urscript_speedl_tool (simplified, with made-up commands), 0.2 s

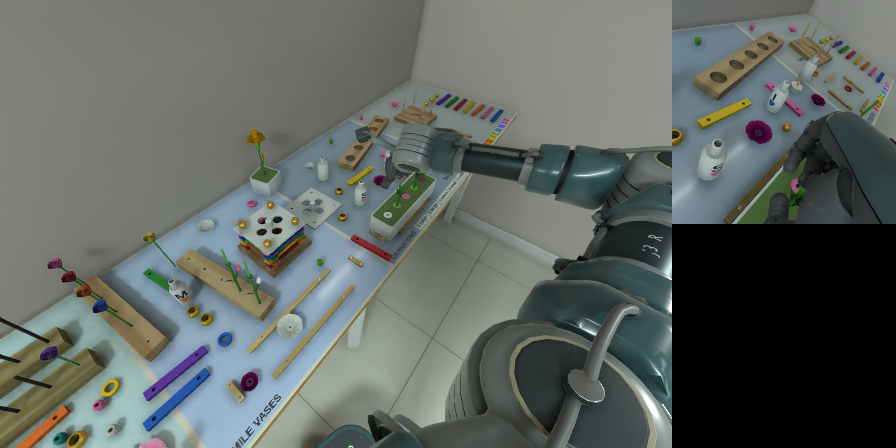R 132 465 562, -17 98 14, 34 -8 94, 10, tips 18 29 106, 18 65 108, 6 44 74, -10 40 66, -21 39 60. Base. Head -34 49. Camera 628, 0 75 66, 100 0 0

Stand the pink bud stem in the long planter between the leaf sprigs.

speedl(in_tool([0.104, -0.043, -0.001, 0.16, 0.04, -0.72]), a=5)
rq_move(227)
set_thumb([0.000, 0.000, 0.000])
set_index([0.000, 0.000, 0.000])
set_middle([0.000, 0.000, 0.000])
set_ring([0.000, 0.000, 0.000])
set_little([0.000, 0.000, 0.000])
set_base([0.000, 0.000, 0.00])
set_head([0.00, 0.00])
